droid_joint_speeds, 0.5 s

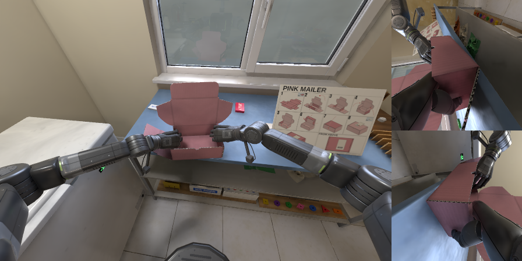R joints 72 34 -79 86 80 -32 -67, 610 -50 38, 67 10 -74, -14 99 1, 6, tips 13 37 123, 21 58 124, 4 58 124, -12 59 121, -28 57 109. L joints 64 54 -78 105 37 -23 -31, 577 168 36, 80 8 -60, -10 100 0, 0, tips 14 -40 123, 20 -52 125, 6 -51 125, -12 -50 121, -28 -50 109. Torso joints 232. Base. Head 6 38. Camera 125 10 544, 72 8 -69, 11 -99 -1

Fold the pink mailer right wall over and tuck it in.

[-0.03, -0.01, 0.00, -0.03, 0.00, 0.03, -0.03, 1.00, 0.000, -0.006, 0.002, 0.001, 0.006, 0.005, -0.001, 0.005, 0.003, 0.000, 0.000, 0.000, 0.000, 0.000, 0.000, 0.00, 0.00, 0.00, 0.00, 0.00, 0.00, 0.00, 1.00, 0.000, 0.000, 0.000, 0.000, 0.000, 0.000, 0.000, 0.000, 0.000, 0.000, 0.000, 0.000, 0.000, 0.000, 0.000, -0.001, 0.000, 0.000, 0.000, 0.00, 0.00]
